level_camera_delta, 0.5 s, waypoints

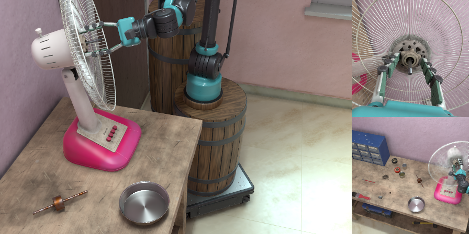R -274 638 1083, -97 20 -13, -24 -79 56, 62. Camera 1937, 0 66 75, 100 -1 0

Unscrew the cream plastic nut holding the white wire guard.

R500500500442512491508
